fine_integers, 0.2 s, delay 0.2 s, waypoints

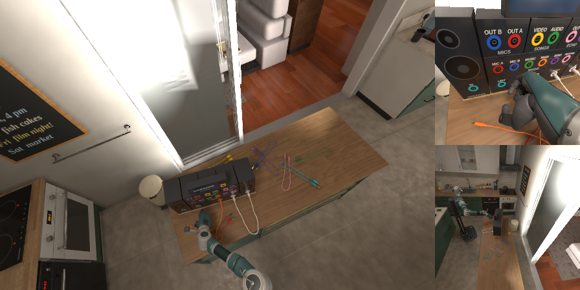R 480 -564 974, 52 17 -84, 31 -95 0, 13, tips 17 27 106, 17 67 108, 6 44 74, -10 40 66, -21 39 60. Base. Camera 88 -542 2213, 41 -35 -84, -79 -59 -14
48023,-56412,97423,-28911,-4570,-8637,1336,1691,2702,10635,1718,6723,10788,619,4354,7376,-971,4050,6567,-2103,3877,5971,0,0,0

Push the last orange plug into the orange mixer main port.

50707,-52170,88690,-27034,-8997,-8190,1367,1657,2635,10689,1696,6722,10794,618,4363,7396,-976,4061,6560,-2077,3869,5976,28,50,1
